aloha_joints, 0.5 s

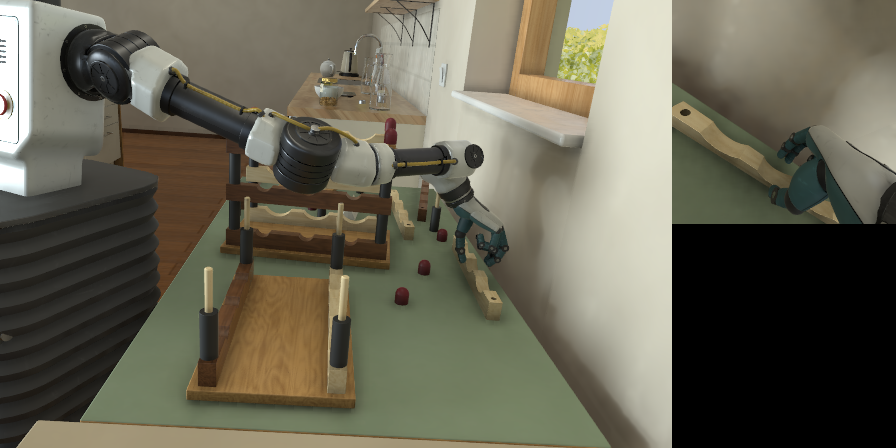R joints 25 68 51 -139 59 -144, 431 -733 51, 0 0 -100, 41 -91 -1, 38, tips 15 20 125, 23 74 126, 7 74 125, -9 40 66, -22 39 59. Torso joints 248. Base. Camera -645 -891 455, 86 39 -32, 43 -90 7
[0.439, 1.178, 0.883, -2.430, 1.034, -2.518, 0.40, 0.015, 0.020, 0.125, 0.023, 0.074, 0.126, 0.007, 0.074, 0.125, -0.009, 0.040, 0.066, -0.022, 0.039, 0.059, 0.248, 0.000, 0.000, 0.000]

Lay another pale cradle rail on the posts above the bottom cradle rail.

[0.446, 1.125, 0.825, -2.468, 0.972, -2.532, 0.40, 0.015, 0.020, 0.125, 0.023, 0.074, 0.126, 0.007, 0.074, 0.125, -0.009, 0.041, 0.066, -0.021, 0.039, 0.059, 0.248, 0.000, 0.000, 0.000]
